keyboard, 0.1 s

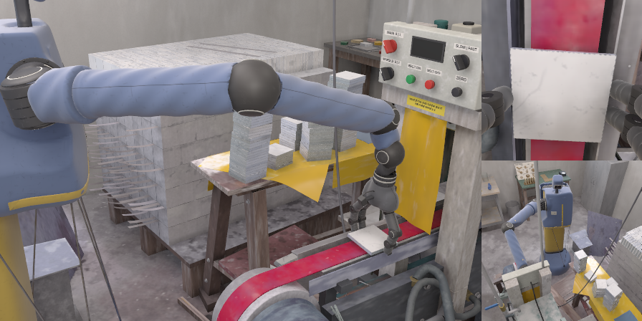R 369 792 1323, -6 99 9, -51 -11 86, 97, tips 0 -61 177, 15 58 178, -15 58 178. Base. Camera 1655, 0 39 92, 100 1 0

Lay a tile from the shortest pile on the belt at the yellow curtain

> r6 k1 z5 thumb 0 -2 0 index 0 2 0 middle 0 3 0
